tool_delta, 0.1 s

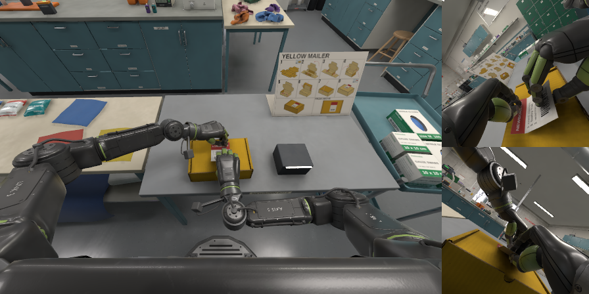R -1 526 327, -9 66 75, -5 -75 65, 0, tips 16 41 123, 20 56 124, 4 56 124, -12 54 121, -27 56 110. L 8 538 405, 36 92 14, -86 39 -33, 0, tips 15 -47 122, 21 -55 126, 4 -48 124, -12 -47 121, -28 -49 109. Base. Head 0 54. Camera 1431, 0 81 59, 100 0 0

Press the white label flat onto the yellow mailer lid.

R500499497500500500503t500498500i500503500m500503500r500503500l500503500 L500507508498501500500t501499500i500507498m500501501r500500500l500499500 B500500500
